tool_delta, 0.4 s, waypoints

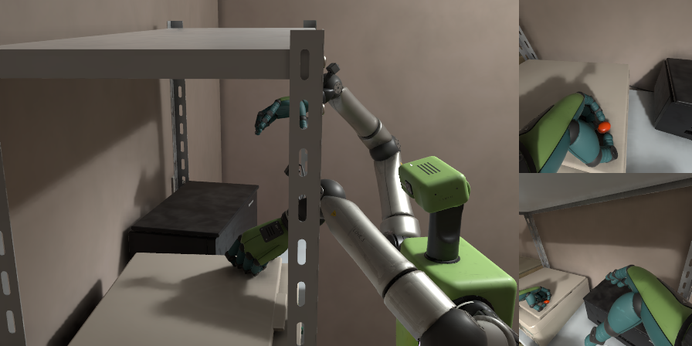R 58 282 1397, -16 68 -72, -96 -27 -4, 96, tips 15 -12 123, 21 106 124, 4 106 125, -13 107 122, -28 104 102. L -22 484 1060, -22 85 48, 91 0 41, 13, tips 18 -27 107, 17 -66 108, 6 -44 74, -10 -40 66, -21 -39 60. Camera 640, 0 27 96, 100 1 0

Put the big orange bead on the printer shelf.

L500500500500500500493t500496500i501508500m500500499r500500500l500500500
